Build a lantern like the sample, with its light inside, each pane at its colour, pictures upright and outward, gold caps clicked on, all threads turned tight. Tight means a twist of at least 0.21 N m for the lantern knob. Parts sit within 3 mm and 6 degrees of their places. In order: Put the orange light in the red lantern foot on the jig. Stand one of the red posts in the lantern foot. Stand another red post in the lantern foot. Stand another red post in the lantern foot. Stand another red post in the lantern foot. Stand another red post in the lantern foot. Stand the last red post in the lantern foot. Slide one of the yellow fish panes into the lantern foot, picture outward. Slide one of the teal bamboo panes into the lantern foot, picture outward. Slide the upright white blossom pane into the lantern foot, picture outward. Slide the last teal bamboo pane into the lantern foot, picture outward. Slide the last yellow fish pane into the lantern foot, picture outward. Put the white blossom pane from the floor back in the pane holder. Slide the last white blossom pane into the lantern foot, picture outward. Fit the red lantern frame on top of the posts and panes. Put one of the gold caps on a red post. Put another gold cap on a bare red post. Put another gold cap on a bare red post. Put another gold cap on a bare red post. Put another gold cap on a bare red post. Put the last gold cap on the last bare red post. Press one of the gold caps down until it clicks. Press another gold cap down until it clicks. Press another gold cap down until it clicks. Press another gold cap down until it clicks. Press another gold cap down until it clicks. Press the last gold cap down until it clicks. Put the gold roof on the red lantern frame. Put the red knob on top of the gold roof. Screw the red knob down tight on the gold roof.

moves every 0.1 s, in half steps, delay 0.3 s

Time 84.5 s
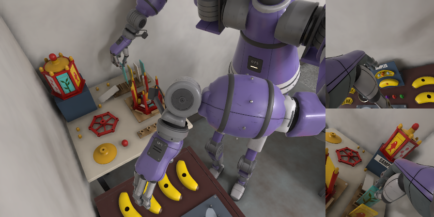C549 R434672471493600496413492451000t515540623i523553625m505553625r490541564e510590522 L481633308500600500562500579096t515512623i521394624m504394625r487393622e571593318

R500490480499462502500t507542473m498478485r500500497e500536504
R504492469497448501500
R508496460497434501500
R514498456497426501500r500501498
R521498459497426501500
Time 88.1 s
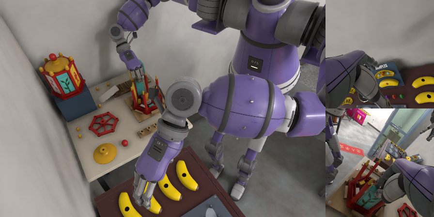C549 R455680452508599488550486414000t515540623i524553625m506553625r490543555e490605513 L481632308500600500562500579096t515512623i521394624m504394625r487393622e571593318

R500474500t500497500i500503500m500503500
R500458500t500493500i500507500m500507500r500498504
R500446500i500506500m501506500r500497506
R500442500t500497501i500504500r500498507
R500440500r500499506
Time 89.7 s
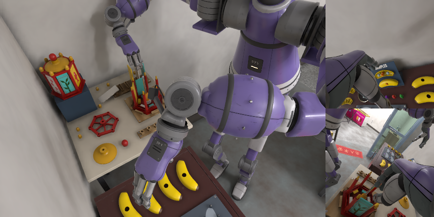C549 R456661453508599488548486414015t515532625i524562626m507562626r490541566e497602517 L480633309500600500562500578096t515512623i521394624m504394625r487393622e572593318

B460524467
B471517476
B485509487
hold
hold
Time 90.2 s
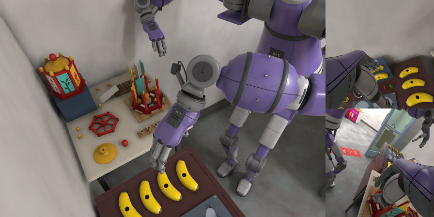C549 R484661476506599487538486409015t515532625i524562626m507562626r490541566e531602534 L492632329500600500571500570096t515512623i521394624m504394625r487393622e582593327

hold
hold
hold
hold
hold
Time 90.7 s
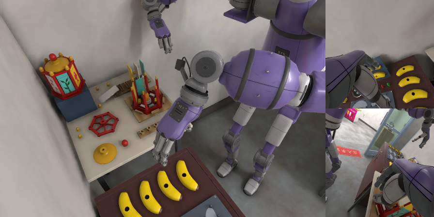C549 R488661479506599487536486408015t515532625i524562626m507562626r490541566e538602536 L492633332500600500573500569096t515512623i521394624m504394625r487393622e584593329

hold
hold
hold
R500502500 L500504500
R500504500e496492500 L500506500e502496505
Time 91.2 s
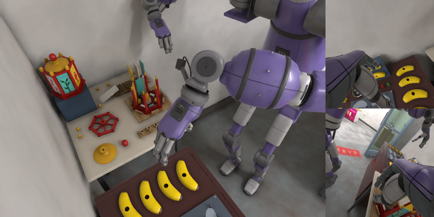C549 R488661479506599487536486408015t515532625i524562626m507562626r490541566e538602536 L493633332500600500573500569096t515512623i521394624m504394625r487393622e584593329

Re493484501 L500506500e504488512
Re492476503 Le506478518
Re490474504 L500508500e506480522
Re490474504 Le506478526
R500500500e490476504 L500500500e506478528
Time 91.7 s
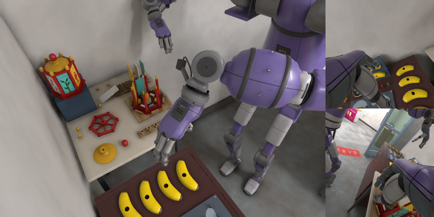C549 R489661479506599487536486408015t515532625i524562626m507562626r490541566e537600537 L493632332500600500573500569096t515512623i521394624m504394625r487393622e584591330

Re492480503 Le506482528
R500498500 L500498500
Re497492501 Le502492512
hold
hold
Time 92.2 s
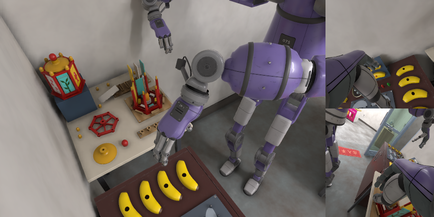C549 R489661479506599487536486408015t515532625i524562626m507562626r490541566e535594538 L493632333500600500573500569096t515512623i521394624m504394625r487393622e586585337

hold
L500496500
hold
R490502494500510500500
R469508481500528500500
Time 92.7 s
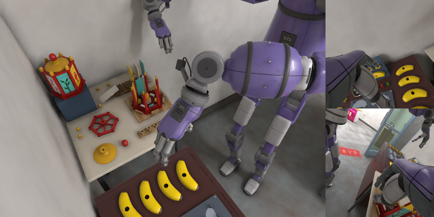C549 R489661479506599487536486408015t515532625i524562626m507562626r490541566e534593538 L493633333500600500573500569096t515512623i521394624m504394625r487393622e586585338

R448514469502546501500
R432516461504560502500
R424520459504568502500
R419520466501570503500
R414520482501570503500
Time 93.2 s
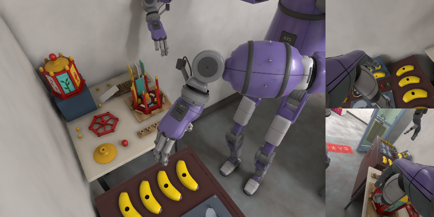C549 R483663476504599487518486403015t515532625i524562626m507562626r490541566e533593537 L493633333500600500573500569096t515512623i521394624m504394625r487393622e586584338

R411522500504570502500
R415522512502570501500
R424518520502562501500
R435518527504556502500
R445520523502550501500
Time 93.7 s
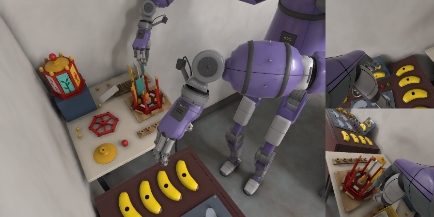C549 R460669469496599490456490411015t515532625i524562626m507562626r490541566e525589532 L493632332500600500573500569096t515512623i521394624m504394625r487393622e586584338

R455524520500542500500
R461526516502536501500
R474536511502524501500 L500500500
R489542506
R498530504
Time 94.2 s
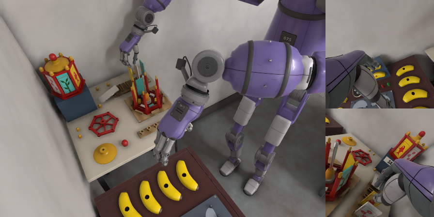C549 R444674475494600494419491442015t515532625i524562626m507562626r490541566e517587526 L493632332500600500573500569096t515512623i521394624m504394625r487393622e586584338

hold
hold
hold
R498500499500502500500
hold
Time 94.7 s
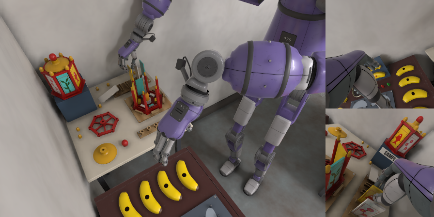C549 R441682476493600496414492451015t515532625i524562626m507562626r490541566e513588522 L493633332500600500573500569096t515512623i521394624m504394625r487393622e586584338

R500500500500500500500t500506500i500494500m500494500
R500498500499498502500
Rt500506500i500494500m500494500
R500500500500502500500t500506500i500493500m500494500
Rt500506500i500494500m500494500
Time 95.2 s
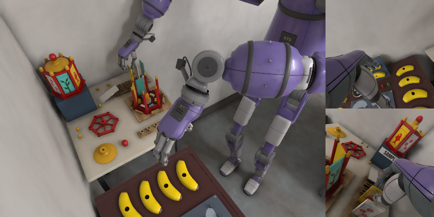C549 R440682476493600496413492451013t515533625i524561626m507561626r490541566e512588522 L493633332500600500573500569096t515512623i521394624m504394625r487393622e586584338

Rt501508497i499496498m499496498
R500492500t503527487i497488494m499489493r500500498
R500474500t506542474i495481489m498482487r500500497
R500450500t508545469i494477487m498478485
R500428500t508544470i494476487m497477485r500500497
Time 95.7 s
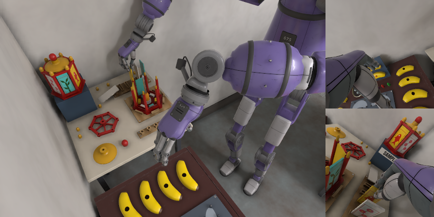C549 R440681476492600495413491451000t515538626i524554626m507554626r490541566e513588522 L493632332500600500573500569096t515512623i521394624m504394625r487393622e586584338

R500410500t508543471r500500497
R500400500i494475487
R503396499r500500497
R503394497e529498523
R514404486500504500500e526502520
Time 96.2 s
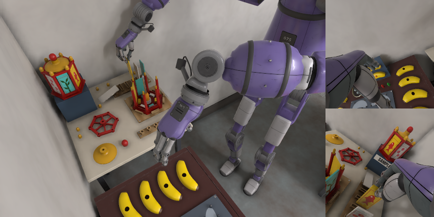C549 R440667476492600496413491452000t515542624i523554625m506554625r490541562e519585528 L493632332500600500573500569096t515512623i521394624m504394625r487393622e586584338

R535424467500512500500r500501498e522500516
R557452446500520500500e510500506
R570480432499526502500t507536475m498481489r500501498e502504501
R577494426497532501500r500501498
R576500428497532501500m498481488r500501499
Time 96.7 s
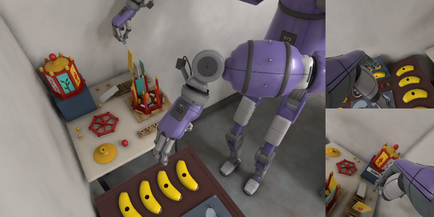C549 R444641473492600496411491455000t515550621i524550624m506550623r490541558e526584534 L493633333500600500573500569096t515512623i521394624m504394625r487393622e586584339

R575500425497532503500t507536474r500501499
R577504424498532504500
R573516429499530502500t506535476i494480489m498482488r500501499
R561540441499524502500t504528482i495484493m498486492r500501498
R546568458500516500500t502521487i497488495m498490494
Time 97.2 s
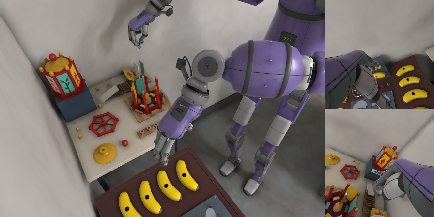C549 R464638454488599497403488481000t515550621i524550624m506549623r490543556e522584531 L493632333500600500573500569096t515512623i521394624m504394625r487393622e586584338

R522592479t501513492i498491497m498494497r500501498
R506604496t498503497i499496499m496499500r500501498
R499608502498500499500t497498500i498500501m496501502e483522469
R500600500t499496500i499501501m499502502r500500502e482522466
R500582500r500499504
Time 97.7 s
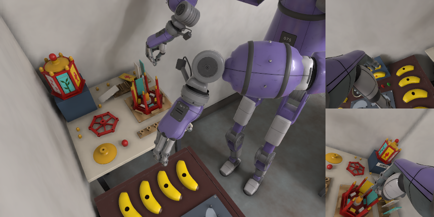C549 R478651440486599499401486499000t517549622i527550625m508549624r490544554e507587515 L493633332500600500573500569096t515512623i521394624m504394625r487393622e586585338

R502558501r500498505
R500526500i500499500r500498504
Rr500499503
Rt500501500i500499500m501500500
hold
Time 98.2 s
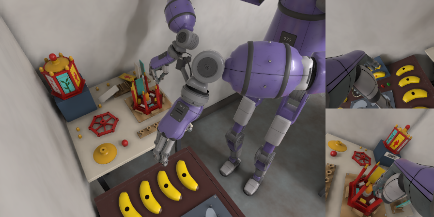C549 R478675440486599498401486499000t515545621i525551626m504551626r490543557e502593507 L493633332500600500573500569096t515512623i521394624m504394625r487393622e586585338

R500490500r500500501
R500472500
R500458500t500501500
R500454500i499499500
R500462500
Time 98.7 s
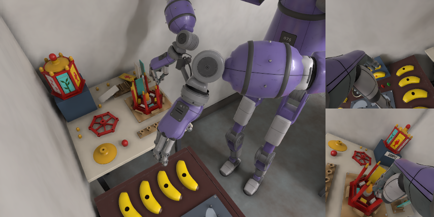C549 R478674440486599498401486499000t515544621i525551626m505551626r490542560e502594507 L493633332500600500573500569096t515512623i521394624m504394625r487393622e586584338

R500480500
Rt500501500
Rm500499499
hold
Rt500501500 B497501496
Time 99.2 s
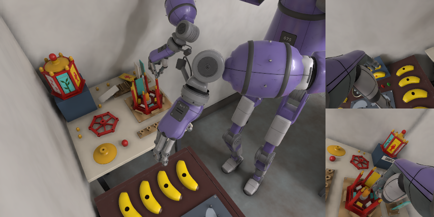C549 R478665440486599498401486499000t515545622i525551626m505551626r490542560e504591511 L493633332500600500573500569096t515512623i521394624m504394625r487393622e586584338

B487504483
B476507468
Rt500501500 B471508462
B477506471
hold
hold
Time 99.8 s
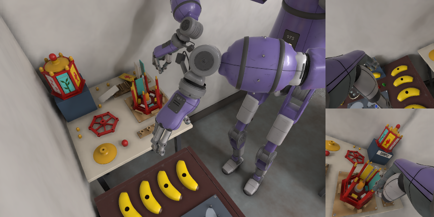C549 R484666451487599499401487505000t515545622i525551626m505551625r490542560e513591518 L492633343500600500577499564096t515512623i521394624m504394625r487393622e586585342

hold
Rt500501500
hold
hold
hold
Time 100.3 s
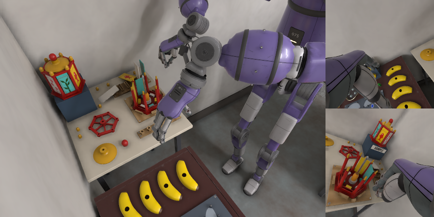C549 R488666457487599500401487509000t515545622i525551626m505551625r490542560e522591525 L492633348500600500579500561096t515512623i521394624m504394625r487393622e587585345

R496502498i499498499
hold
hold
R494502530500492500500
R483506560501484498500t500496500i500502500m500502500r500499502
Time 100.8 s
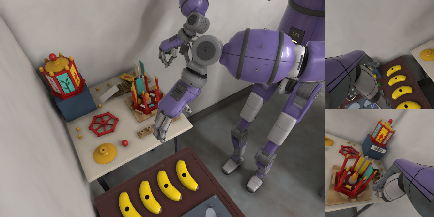C549 R489666458486599500401486509000t515545622i525551626m505551626r490542560e522591525 L493633349500600500579500561096t515512623i521394624m504394625r487393622e587584345

R479508587501476498500t500489501i501508501m500508500r500499504
R474508598501472498500t500486501i500510500m500510500r500499505
R458510595501470498500m501508500
R440510581499470497500t500494501r500500502
R418512550499472497500t500498502i499502500m501501500
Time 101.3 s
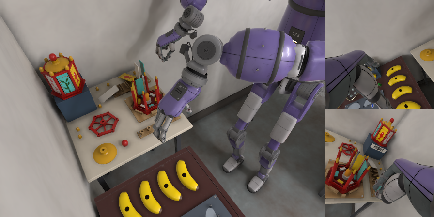C549 R485667472488599499401488495002t515539623i525556626m505556625r490541563e532587536 L493632349500600500579500561096t515512623i521394624m504394625r487393622e587584345

R404510516501472498500t500500501
R397512487501470498500
R400516474501470498500
R413530470503472499500
R434544477502476501500
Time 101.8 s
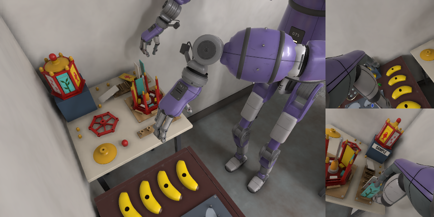C549 R466670486491600496406490469016t515531625i524562626m506562625r490540566e539584542 L493633349500600500579500561096t515512623i521394624m504394625r487393622e587584345

R463550489
R487546499
R499530502
hold
hold
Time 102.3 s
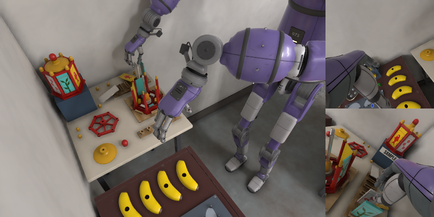C549 R448680480493600495413491451015t515532624i524562626m506562625r490540566e525592528 L493633349500600500579500561096t515512623i521394624m504394625r487393622e587584345

R500500500500498500500
hold
hold
R501500498t500503500i500496500m500497500
R501498498502498501500t500505500i500493500m500495500
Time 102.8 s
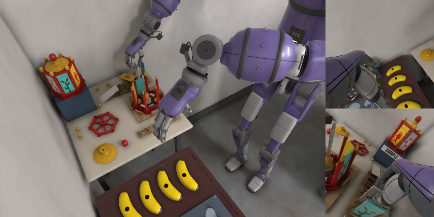C549 R448683481492600495413491451015t515532624i524562626m506562625r490540566e524593527 L493632349500600500579500561096t515512623i521394624m504394625r487393622e587584345

R501498498502500501500m500495500
R500498500500502500500t500501500i500497499m500499500
R500500500t501508498i499495498m500496498r500500499
Rt500502500i500500499m500498500r500500501
Rt501505498i500497499m500497499r500499500
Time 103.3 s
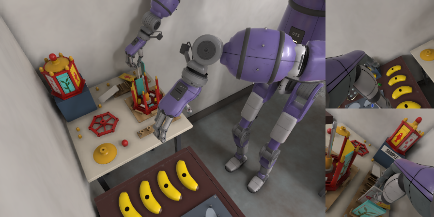C549 R449682480492600496414491450005t515536624i524556626m506557626r490540566e524593527 L493632349500600500579500561096t515512623i521394624m504394625r487393622e587584345

R500496500t501510496i499493498m500495498r500500498
R500490500t502515494i498491497m500493496r500500497
R500484500t501513495m500494497r500500497
R500480500r500500497
R502478501t501512496i499493498m499495498r500500497
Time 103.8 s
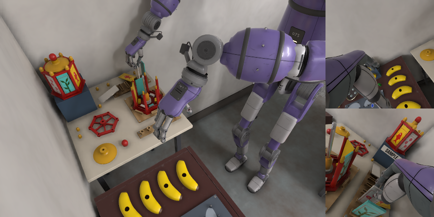C549 R448682480492600496413491451000t515539623i524554625m506554625r490540565e524593527 L493633349500600500579500561096t515512623i521394624m504394625r487393622e587584345

R502486501t501511496i499494498r500500497
Rm499496498r500500497
Rt501509497m500496498
Rt501508497i499496498m500497498r500501498
R501494498500498500500t501507498m500497499r500501498
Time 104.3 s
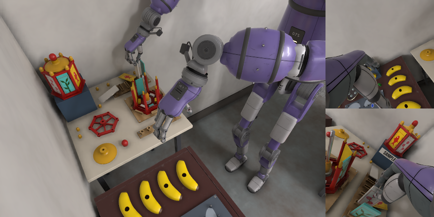C549 R449677480492600496413491451000t515539623i524553625m506554624r490540560e525591529 L493632349500600500579500561096t515512623i521394624m504394625r487393622e587584345

R508470490500488500500
R517446479499478502500t501508498r500501499
R536446461497472501500m500496498
R552462444497468501500r500501499
R558482433497466501500t501507498i499496499r500501499
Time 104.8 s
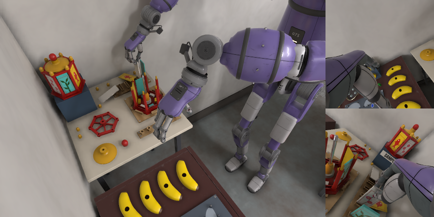C549 R450673479492600495416491446000t515539624i524553625m506555625r490541557e526591530 L493633349500600500579500561096t515512623i521394624m504394625r487393622e587584345

R560498430497466501500t501506498m500497499
R559518431496466500500t501505498m500498499r500501500
R554532438496468500500t501504499i499497499r500500501
R537542459496472500500t501503499i499498499m500499499r500499502
R521546476498478499500t501502499r500499503e481512477
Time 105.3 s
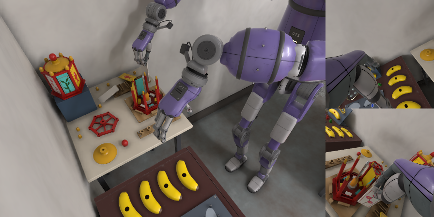C549 R463667463493599491436488424000t515539624i524553625m506555625r490543556e529588533 L493633349500600500579500561096t515512623i521394624m504394625r487393622e587584345

R508530492r500499503
R501510498499496502500t501504499m500498499
R502504501t501509498i500496499m500496499r499500500
Rt501512496i499494498m499495498r500501498
R499498497501502498500
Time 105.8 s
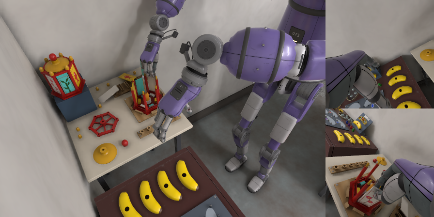C549 R470676455494599488451486414002t515538624i523553625m506555625r490542559e525591528 L493632349500600500579500561096t515512623i521394624m504394625r487393622e587584346

R496498490506506496500t501508497i499495498r500501498
R492496482511510494500t501505499i499496499m500497499
R492498484510510496500t501504499i499497499
R493504491505508498500m500498499r500499501
R497510497503504499500t501503499i500498499m500499499
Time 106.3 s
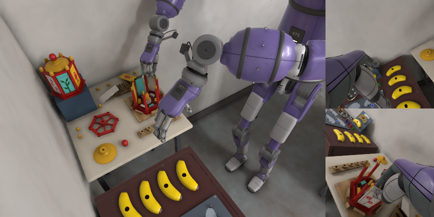C549 R470676454496599490449490414000t515539624i524553625m506554625r490543557e524591527 L493632349500600500579500561096t515512623i521394624m504394625r487393622e587584346

R500516500t501502499r500499502
R500522500i500499500m500499500r500499503
R500520500r500499503
R500512500t501505499i499497499m500498499
Rr500501500
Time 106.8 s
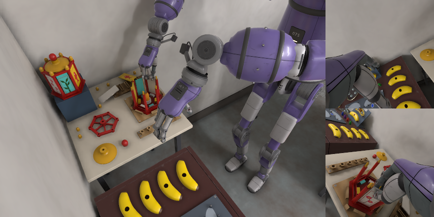C549 R469678452497600495445494417001t515537624i524553625m506555625r490542558e521592524 L493632349500600500579500561096t515512623i521394624m504394625r487393622e587584346

hold
Rt500503499i500498499r500500499
Rt500502500i500499500m500499500
R500500500500498500500t500501500
Rt500499500i499500500m500501500r500500501
Ri500501500m500501500
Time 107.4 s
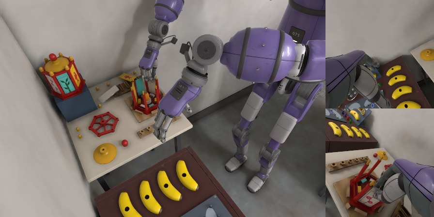C549 R469681452497600494445494417001t515538624i523553625m506554625r490542560e521593523 L493632349500600500579500561096t515512623i521394624m504394625r487393622e587584346

Rt500498500i500502500m500502500
R500496500t500497500i500503500m500503500
R500490500500502500500t500495500i500507500m500505500
R500480500t500497500m500505500r500499503 L500500500
R499470502500502500500r500499504
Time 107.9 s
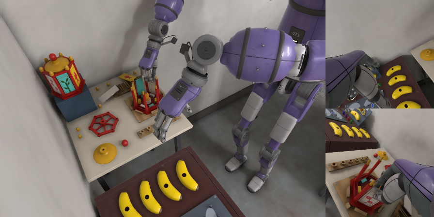C549 R469681452497600495446494416005t515536624i523555626m506556625r490541561e521593523 L493633349500600500579500561096t515512623i521394624m504394625r487393622e587584346

R495454511500510500500r500499504
R489444526500518500500i500501500m500501500
R480456552499524502500
R474478574497526501500r500500501
R469492585497526501500
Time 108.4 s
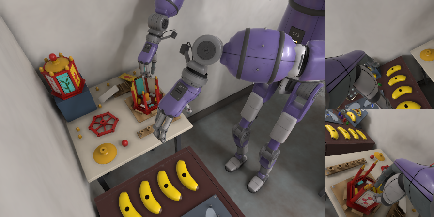C549 R468672454497600495441494419014t515532624i523561626m506561625r490540565e523590526 L493633349500600500579500561096t515512623i521394624m504394625r487393622e587584346

R466500588499528502500
R466508586499528502500
R469518578500528500500
R478540558500524500500
R485556535501520503500
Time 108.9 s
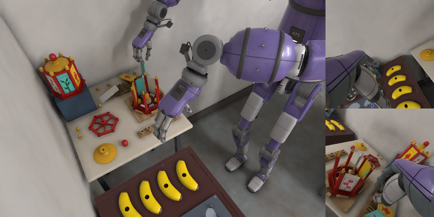C549 R461668474494600494423492436015t515532624i523562626m506562625r490540566e531587535 L493633349500600500579500561096t515512623i521394624m504394625r487393622e587584346

R494560515501514503500
R497552501
R500530500500500500500
hold
hold
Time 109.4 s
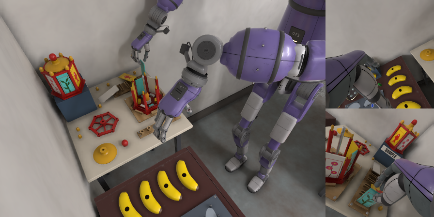C549 R456680485492600496413491451015t515532624i523562626m506562625r490540566e530589534 L493633349500600500579500561096t515512623i521394624m504394625r487393622e587584346

hold
Rt500503500i500497500m500498500
R499500497500498500500t500505500i500494500m500496500
R500500500500500500500t500505500m500496500
R500500500t500504500i500496500m500495500
Rt501508498i499496499m500497499r500500499
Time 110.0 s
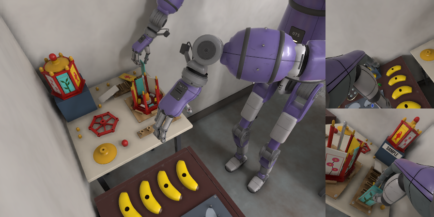C549 R456682485492600496414491451014t515533624i523561626m506562625r490540566e528590532 L493633349500600500579500561096t515512623i521394624m504394625r487393622e587584346

Rt500501500i500499500m500499500r501500500
R500498500t500504499i500497499m500498500
R500496500t501508497i499494498m500496498r500500497
R500490500t501508497i499495498m500497498
R500486500t500506498m500498499
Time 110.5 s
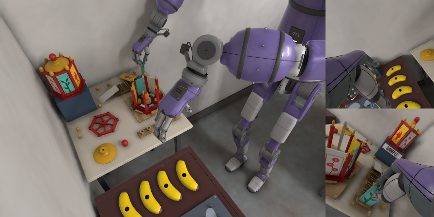C549 R456682485492600496414491451002t515539624i523556626m506556625r490540566e528590532 L493633349500600500579500561096t515512623i521394624m504394625r487393622e587584346

R500480500t500504499i500497499r500500497
R500478500t500505499i500496499
R502484501r500500497
Ri499497499r500501498
R500500500t501504499i499498500m500499500
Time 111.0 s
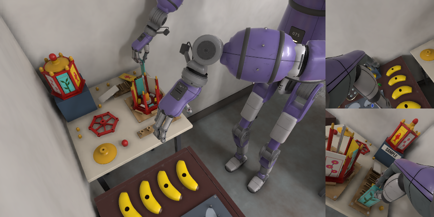C549 R456679485492600496414491451001t515539624i524555625m506556625r490540562e529589533 L493633349500600500579500561096t515512623i521394624m504394625r487393622e587584346

Rt501503499i499499500r500501500
R500494500t501502499r500500502
R500462500t500501499
R500426500i500499499m500499499r500500503
R500398500r500500502
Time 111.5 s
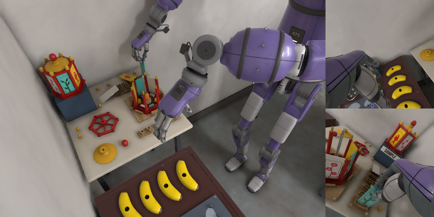C549 R456677485492600496414491451001t515539624i524555626m507556625r490541559e530588534 L493633349500600500579500561096t515512623i521394624m504394625r487393622e587584346

R503386499r500500502
R506384496t501504499i500498499
R514390488501504498500t501508498i499496499m499497499r500500499
R535426473499522497500t501509498m499496499r500500497
R554458458498540499500i499496499
